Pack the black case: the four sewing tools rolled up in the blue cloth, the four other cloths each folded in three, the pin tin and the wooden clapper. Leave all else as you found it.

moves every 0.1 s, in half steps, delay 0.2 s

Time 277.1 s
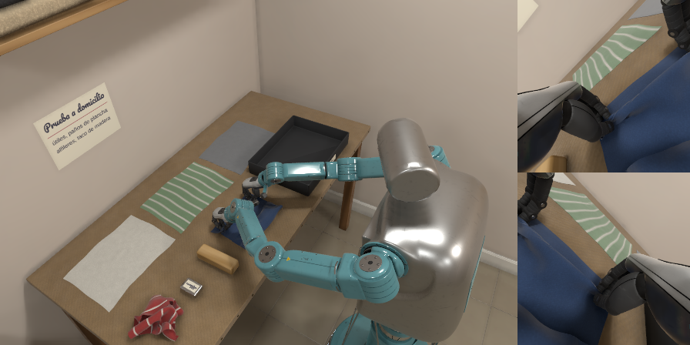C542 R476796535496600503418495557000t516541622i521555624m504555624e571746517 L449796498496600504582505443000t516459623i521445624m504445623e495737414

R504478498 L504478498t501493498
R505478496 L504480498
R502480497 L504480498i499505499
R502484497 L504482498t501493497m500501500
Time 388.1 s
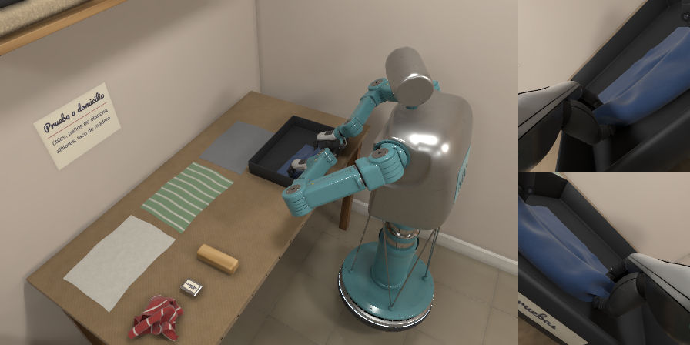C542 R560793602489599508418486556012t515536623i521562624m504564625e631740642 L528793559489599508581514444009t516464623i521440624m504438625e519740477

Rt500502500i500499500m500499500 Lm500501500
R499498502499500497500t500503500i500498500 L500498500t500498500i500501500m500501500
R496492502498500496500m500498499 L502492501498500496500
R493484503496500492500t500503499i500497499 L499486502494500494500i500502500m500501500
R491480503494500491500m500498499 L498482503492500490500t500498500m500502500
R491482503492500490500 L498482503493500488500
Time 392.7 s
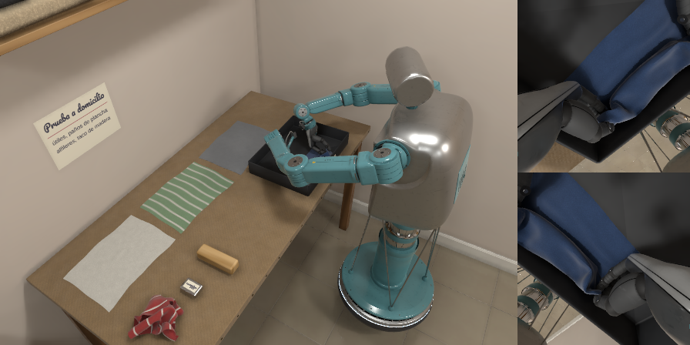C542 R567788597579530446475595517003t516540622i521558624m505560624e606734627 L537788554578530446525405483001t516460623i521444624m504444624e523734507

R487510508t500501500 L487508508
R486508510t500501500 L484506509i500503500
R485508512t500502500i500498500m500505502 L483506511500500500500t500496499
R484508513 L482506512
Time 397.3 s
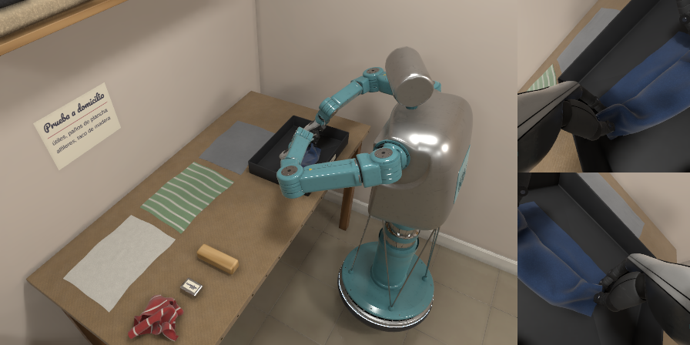C542 R551786607517598488420521556000t515543624i521556626m504552624e622726643 L522786564518598488580479444000t516460624i521445625m504446625e515726485

R499502502512500515500 L498500499511500517500
R497500501509500511500 L498500499508500513500
R500500500504500508500 L500500500504500508500
hold
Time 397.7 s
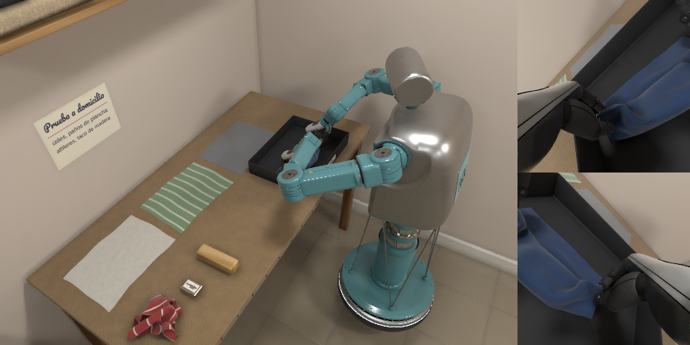C542 R551786608503600498418504557000t515543624i521556626m504552624e625728644 L521786565503600498582496443000t516460624i521445625m504446625e515728483

R500502500
hold
hold
hold
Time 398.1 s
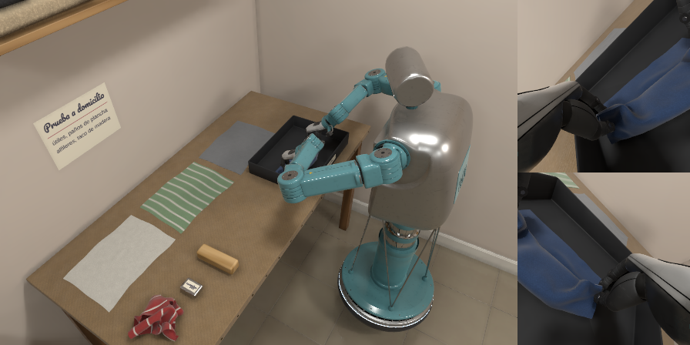C542 R551786608500600500418500557000t515543624i521556626m504552624e625728644 L521786565500600500582500443000t516460624i521445625m504446625e515729482

hold
hold
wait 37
R495504504498500496500 L493506503498500496500
R490510508494500491500 L488512507494500491500
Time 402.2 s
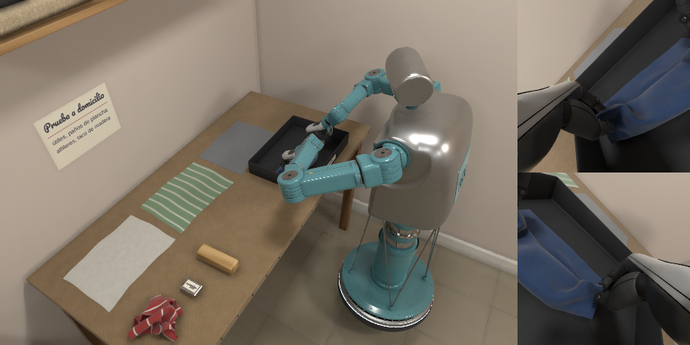C542 R550786608500600500418500557000t515543624i521556626m504552624e625728644 L521786565500600500582500443000t516460624i521445625m504446625e515729482

R486514510493500488500 L486514510492500487500
R484516509492500487500 L485514512492500487500
R487512508492500490500 L487512508493500488500
R491508506496500492500 L491510506496500492500
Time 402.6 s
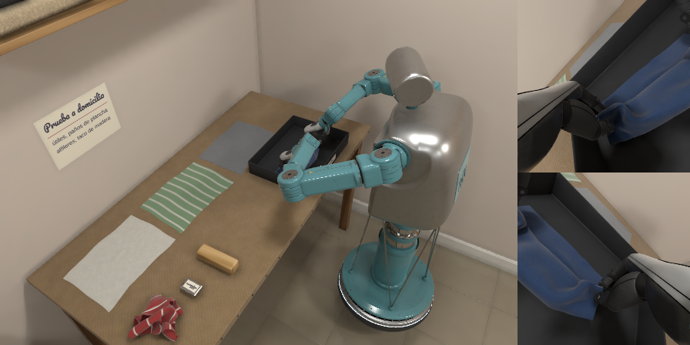C542 R549788609505600496418506557000t515543624i521556626m504552624e624728643 L519788566506600496582493443000t516460624i521445625m504446625e515729484

R495504504498500496500t501504499i500495498m500502501 Lt500495498i500504499m500501499
Rt500497500i500500499m500505501 Lt500501499i500499499m500497499
Rt500492500i500503499m500506501 L500500500500500500500t499505500i500496500m500495500
Rt500492501i500503500m500505501 Lt499505500i500495500
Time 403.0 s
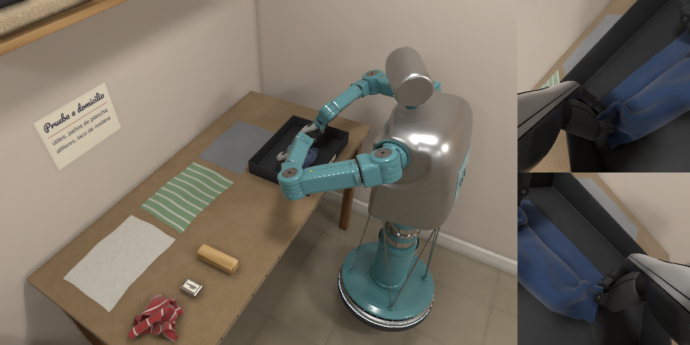C542 R547790610511599492418514556000t515543624i521556626m504553624e622728642 L517790567511599492581486444000t516460624i521445625m504446625e516729486

Rt500494501
Rt500496500i500503500m500503500 Lt500504500i500497500m500497500
Rt500494500i500505500m500505500 Lt500506500i500495500m500495500
Lm500495500
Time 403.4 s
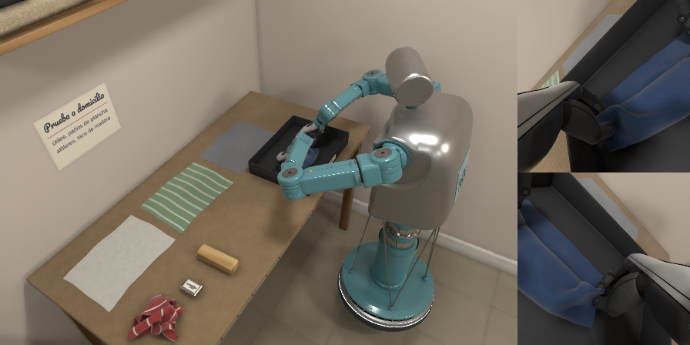C542 R547790610511599492419514556009t515535624i521559625m504559625e622728642 L517790567512599492581486444009t515465624i521441625m504441625e516729486

Rt500497500m500503500
Rt500498500i500502500m500502500 Lt500502500i500497500m500497500
Rt500495500i500506500m500506500 Lt500505500i500495500m500495500
Ri500505500m500505500
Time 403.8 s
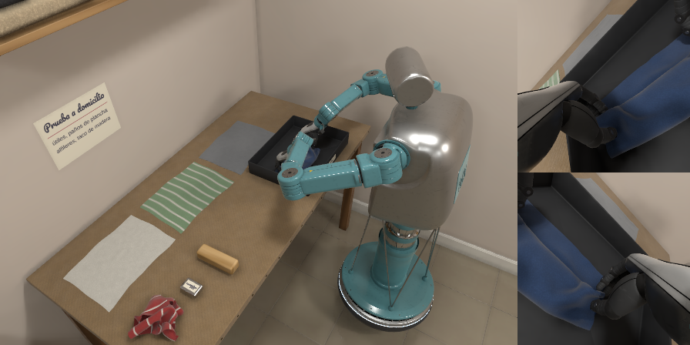C542 R547790610511599492419514556019t515530624i521564625m504564625e622728642 L517790567511599492581486444020t515471624i521436625m504436625e516729486

hold
hold
hold
Rt500497500i500502500m500502500 Lt500503500i500497500m500497500
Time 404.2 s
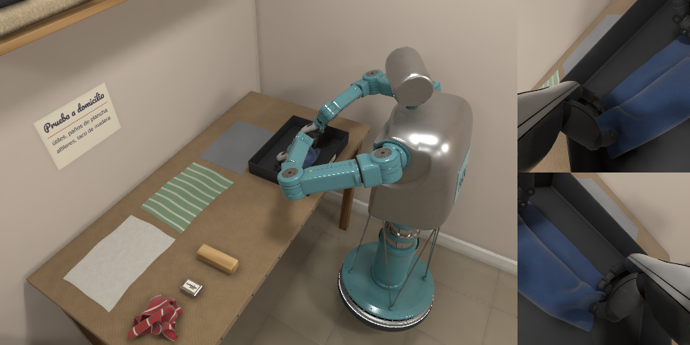C542 R547790610511599492419514556029t515525624i521569625m504569625e622728642 L517790567511599492581486444029t515475624i521431625m504431625e516729486

R501494498502500501500t500495500i500505500m500505500 L501494498502500501500t500505500i500495500m500495500
R505488496502500504500t500498500i500502500m500502500 L504486498502500504500t500503500i500497500m500497500e497488498
R509478494504500508500t500494500i500506500m500506500 L508476496504500508500t500507500i500493500m500493500
R510470492506500509500t501498500i500502500m500502500e506484509 L510470492506500509500t501503500i500497500m500497500
R510466492506500509500t501493500i500507500m500507500 L513468492506500509500t501507500i500493500m500493500
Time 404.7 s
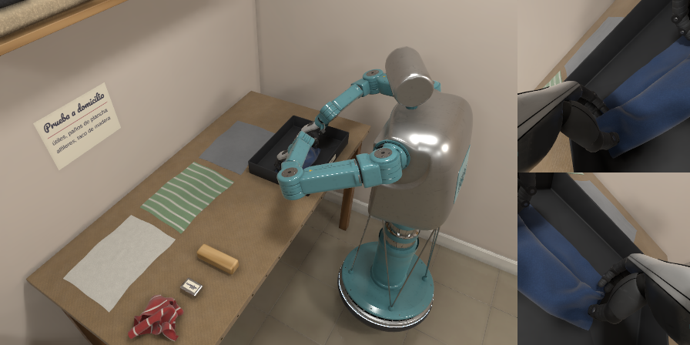C542 R548789610509599493418511557036t515521624i521572625m504573625e622728642 L518788567509599494582489443037t515479624i521427625m504427625e515728485

R513466492506500509500t500498500i500502500m500502500 L513468492506500509500t500502500i500498500m500498500
R512470493506500509500t500493500i500506500m500506500 L509470494506500509500t500507500i500494500m500494500
R509478494506500506500t500490500i500509500m500509500 L506476494504500508500t500509500i500492500m500492499
R504488498 L504488498m500493500
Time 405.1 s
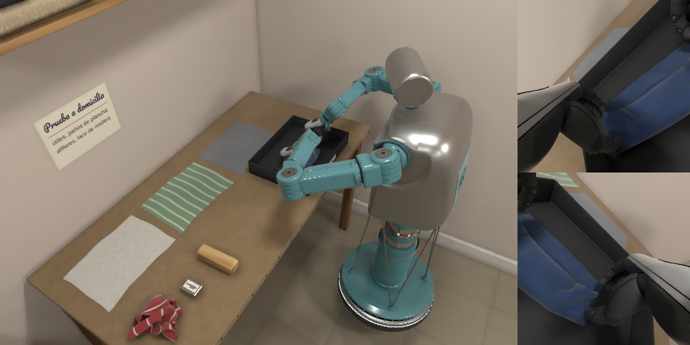C542 R550781609502600498418503557047t515516624i521578625m504578625e624725644 L520782565503600499582497443049t515485624i521421625m504421626e514726483

Lm500496500
R500500500500500500500
hold
R499502497499500502500 L503500499503500499500
R498504492497500508500 L508502503509500501500
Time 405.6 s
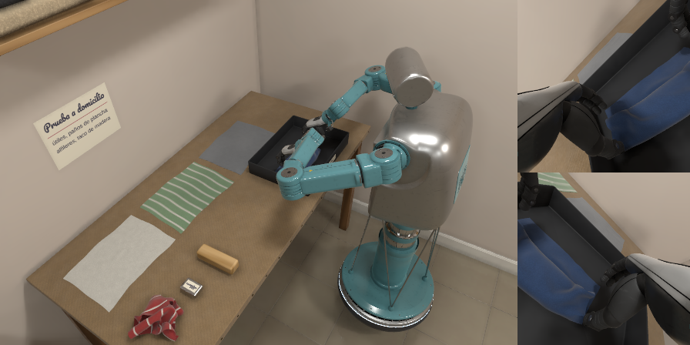C542 R551779608500600500418500557065t515507624i521587625m504587625e624724644 L521779565500600500582500443065t515493624i521413625m504413625e514725482

R498504484494500516500 L514506507516500501500
R498506477493500522500 L521508512522498500500
R497508472490502527500 L526508515526498500500
R498512467490502529500 L528508516531498501500
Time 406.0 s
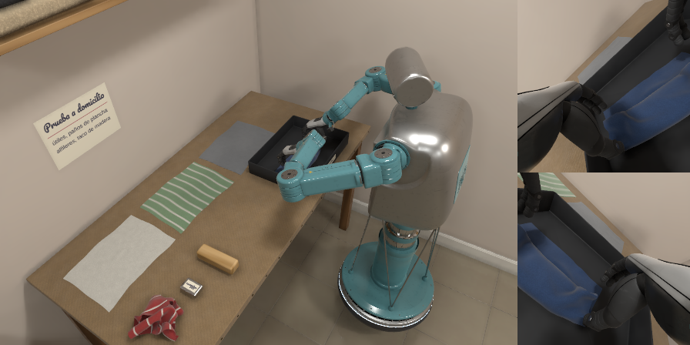C542 R550780606494600498418496557065t515507624i521587625m504587625e626726645 L522780566500600506582504443065t515494624i521413625m504413625e515727481

R497512469490504529500 L529510514532496502500e512532486
R497512472491504528500 L529512514529496503500
R498512474491504525500 L527512513528496502500
R499514480494504520500e508526491 L519514510521496502500
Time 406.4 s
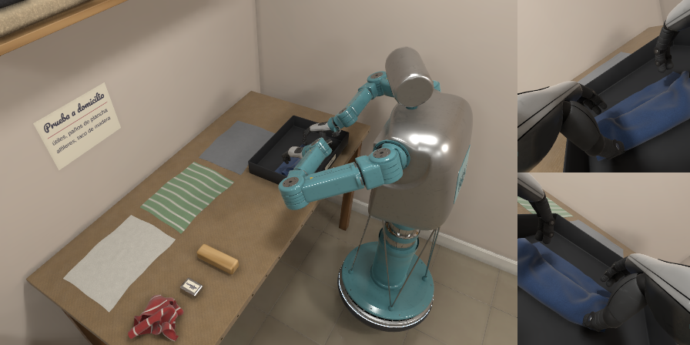C542 R549782600474596492421484559065t515507624i521587625m504587625e629733644 L528781570499596527583516447065t515494624i521413625m504413625e517733478

R500514486497504515500 L513514506515496503500
R500516493501502510500 L505516503509498504500
R501520498501502506500 L502522501
R500524500 L500524500501498503500
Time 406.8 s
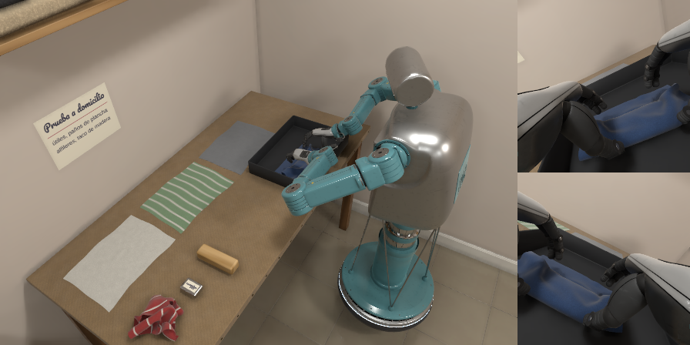C542 R548784595460591489426475562065t515507624i521587625m504587625e631739642 L532784573496591542584525453065t515494624i521413625m504413625e519740477

R500524500502500501500 L500524500501498503500
R500520500502500501500 L498518499
R499514502502502504500 L498514499502500501500
R495506504 L496508502503500502500
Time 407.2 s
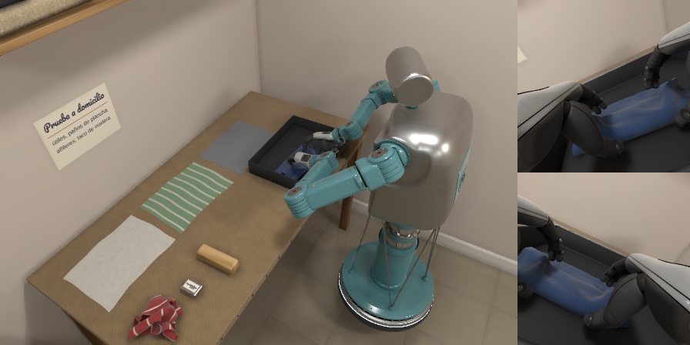C542 R548789595457590490427472563065t515507624i521587625m504587625e632742641 L532788573494590543584528454065t515494624i521413625m504413625e521743477

R492500504 L492502504502498504500
R488496507501502503500 L488498507e496494507
R486496510502502504500 L486496510502498501500
R485498512 L483496511503500502500
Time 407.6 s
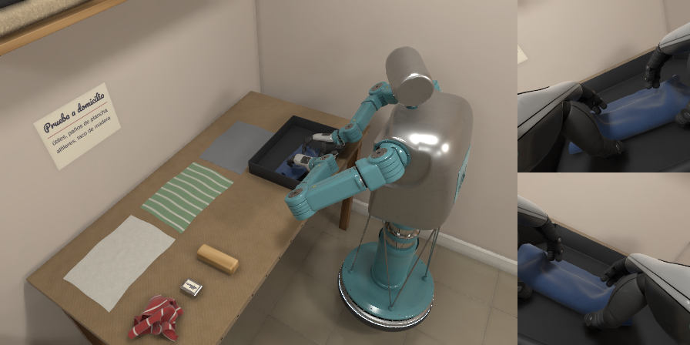C542 R547790596456589491428471563065t515507624i521587625m504587625e632744640 L531790573492589545584530455065t515494624i521413625m504413625e522744477

R485496512502500501500e493490503 L483496511502500504500
R486496510502500501500e492490502 L484496509
R486496510e494494501 L486496510
R486496510501502503500e496498499 L486496510502498501500
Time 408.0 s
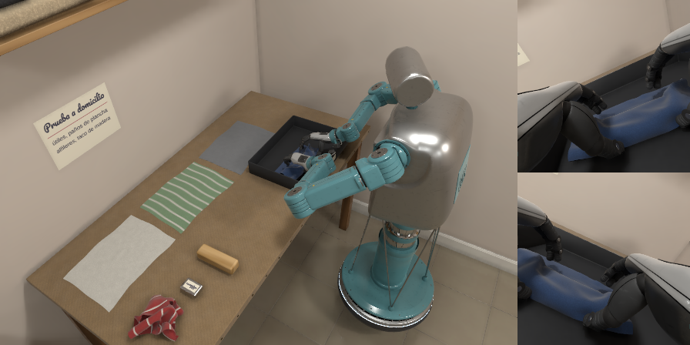C542 R544790598454589493429469563066t515506624i521587625m504587625e631743640 L528790575490588546584532456065t515494624i521413625m504413625e521743478

R485496512 L485496512
R483496511 L483496511
R483496511502500501500 L483496511
R483496511 L483496511501500503500
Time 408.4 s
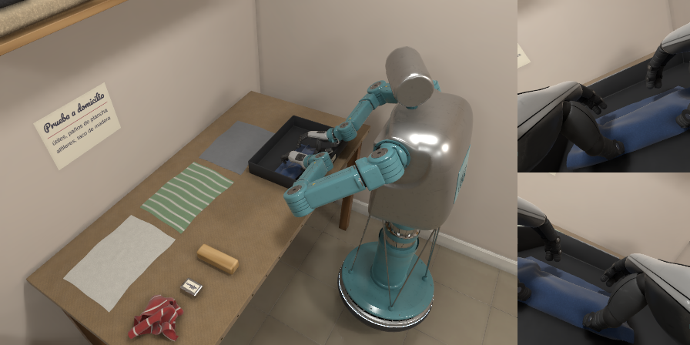C542 R541789600453588494430467563066t515506624i521587625m504587625e630742640 L525789578489588546584533457066t515494624i521413625m504413625e521743479

R483496511 L483496511
R485496512502500501500 L486496510
R486498510 L486496510
R486498510 L486498510502500501500
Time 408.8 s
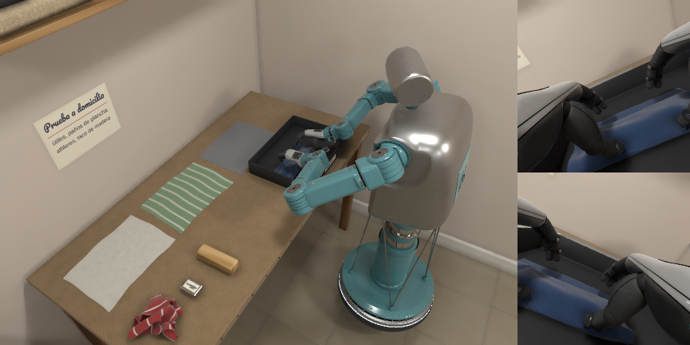C542 R537788602453588494430466563066t515506624i521587625m504587625e629741640 L521788580488588547584534457066t515494624i521413625m504413625e520742480

R487496508 L487498508
R489498509501502503500 L488498507e496492507
R490498508 L488496507
R492500504 L491498506
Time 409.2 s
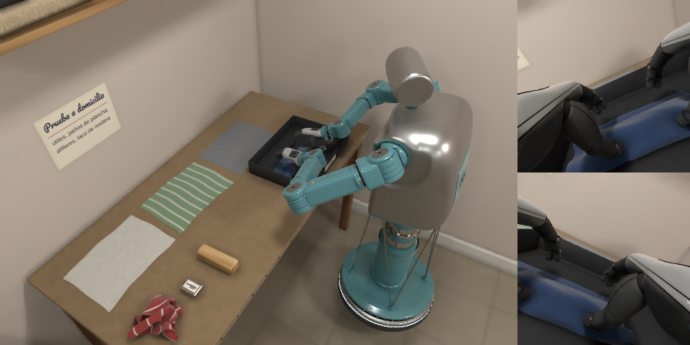C542 R534787605452588495430466563066t515506624i521587625m504587625e628741640 L519787582488587547583535457066t515494624i521413625m504413625e520742481

R493500503e494492501 L494500506500498500500
R496500502
Lt500500501
hold
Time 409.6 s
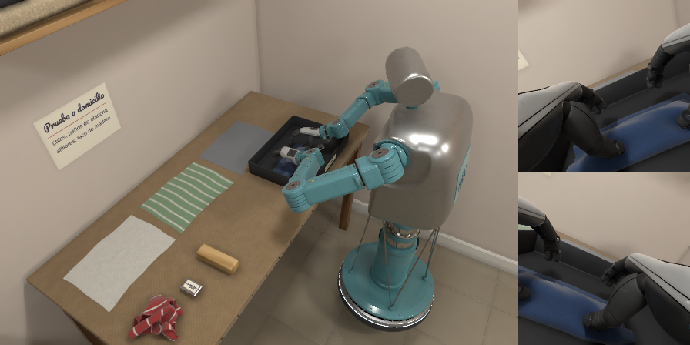C542 R532787606451587495431465563066t515506624i521587625m504587625e627740640 L517787583488587547584535458066t515494624i521413625m504413625e520740482

hold
hold
R496500502t500501500 L496500502t500499500
R491500506t500502500 L492500504502500501500i500503500m500501500
R487500508i500499500m500499500 L487502508t500500499i500501500
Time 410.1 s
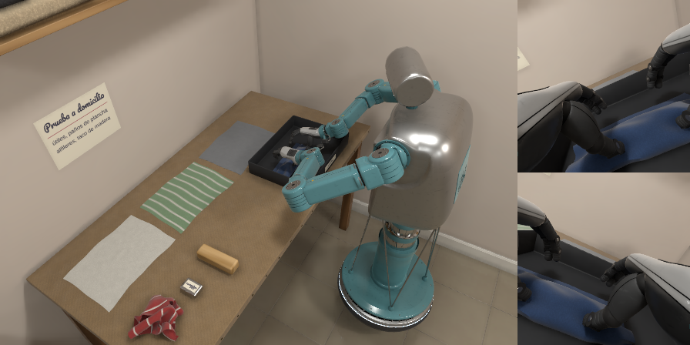C542 R532787606451587496431465563066t515506624i521587625m504587625e627740640 L517787583487587547584535458066t515494625i521413625m504413625e520740482

R487500508502500501500i500498500m500498500 L486502510i500502500
R486500510t500504500i500497500 L486500510501500503500t500495500i500505500m500503500
R483500511501500503500t500502500i500498500m500498500 L485500512t500499500i500501500m500501500
R483500511t500504500i500498500 L482500512t499498500m500501500
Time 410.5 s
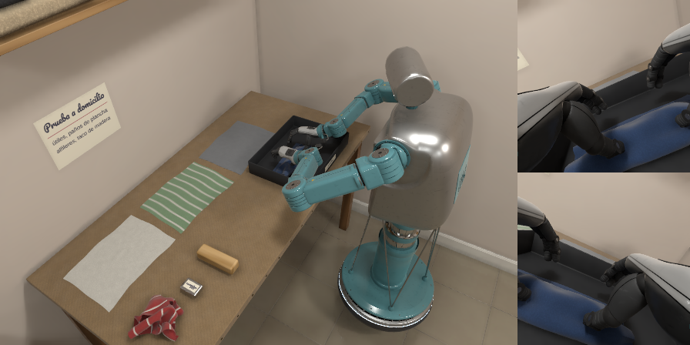C542 R530787608451587496431464563064t515508624i521586625m504586625e626740640 L514787585487587548584535458064t516493624i521415625m504414625e520740483

R483502511t499500500i501500500 L482500512502498501500t499499500i500499500m500501500
R483500511502502501500i500499500m500499500 L483498511
R485500512t499500500 L486500510
R486500510m500499500 L486500510501500503500t500499500m500501500
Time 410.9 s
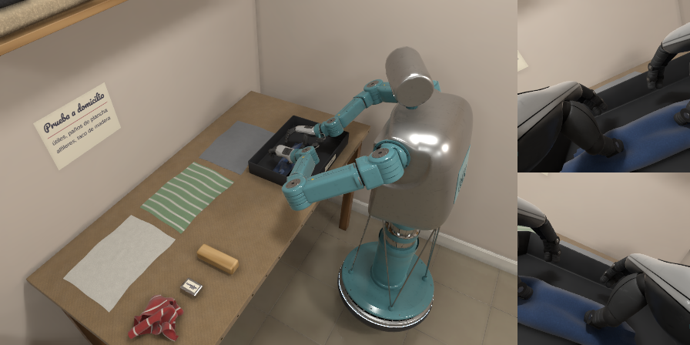C542 R527787610450587496432463563059t516511624i521584625m504585625e625740639 L511787587486587548583537459060t515491624i521416625m504415625e520740484

R487502508502500501500 L487500508i500501500
R488502507t500504500i500497500m500498500 L490500508t500496500i500503500m500502500
R492502504t500507500i500495500m500498500 L492500504t500499500i500501500e498494506
R496500502t500499500i500499500m500499500 L496500502m500501500e498494503
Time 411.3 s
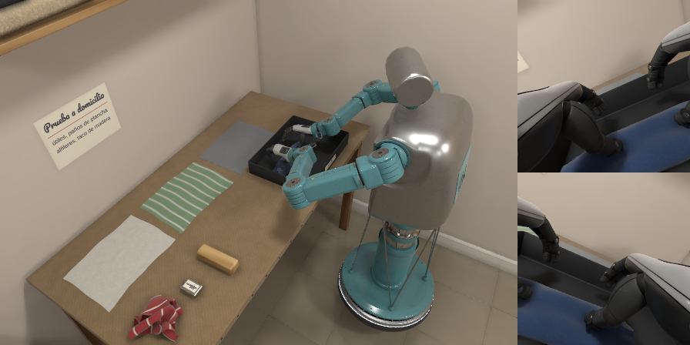C542 R524787612450586497432462563058t515511624i521583625m504584625e624740638 L508787589485586548583538459058t515490624i521417625m504416625e520740486

R499500502i500502500 Le499498502
hold
Rt499497500
Rt499497500
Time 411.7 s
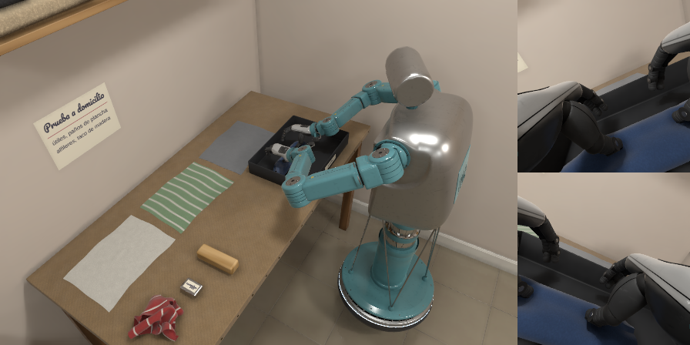C542 R523787612449586498433462563054t516513624i521581625m504582625e623740638 L507787590485586548583538459056t515488624i521418625m504418625e520740486

hold
hold
Rt499498500
hold
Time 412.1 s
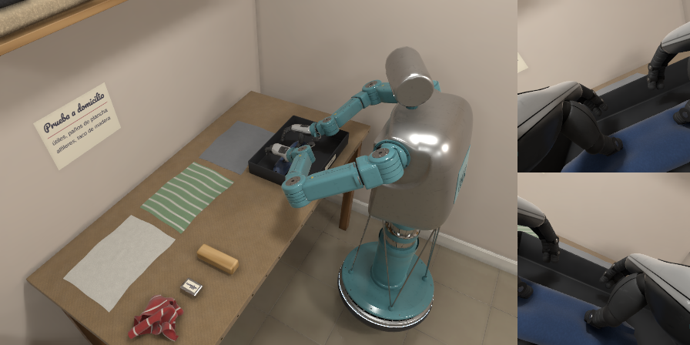C542 R523787613449586498433462563056t516511624i521582625m504582625e623739638 L507787590484586548583538459056t515489624i521418625m504418625e520740486

hold
hold
hold
Rt498499500
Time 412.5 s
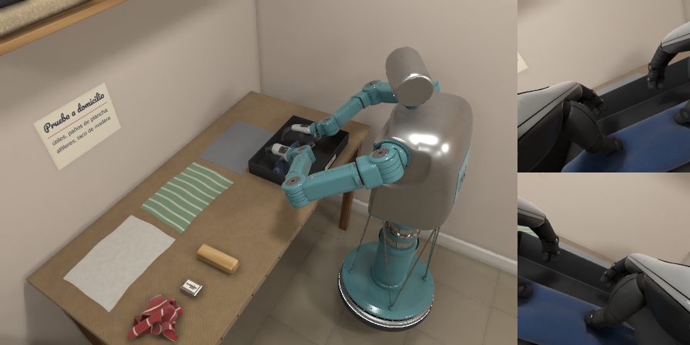C542 R523787613449586498433462563056t515511624i521582625m504582625e623739638 L507787590484586548583538459056t515489624i521418625m504418625e520740486

hold
hold
Rt499499500
hold
